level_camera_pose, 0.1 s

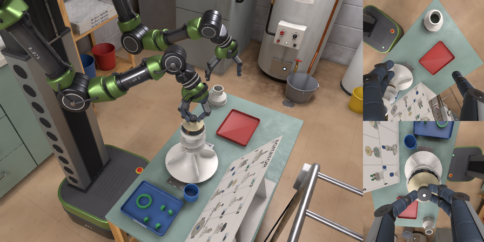R 42 709 716, -1 100 0, -94 -1 34, 18, tips 0 -18 144, 12 17 146, -12 17 146. L 171 698 954, 0 100 0, 99 0 16, 118, tips 0 68 145, 12 -67 147, -12 -67 147. Base. Camera 1722, 0 71 70, 100 0 0
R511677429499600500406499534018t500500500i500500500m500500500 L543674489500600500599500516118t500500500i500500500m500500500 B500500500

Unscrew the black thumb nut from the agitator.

R511677429499600500406499534022t500498500i500503500m500502500 Lt500501500
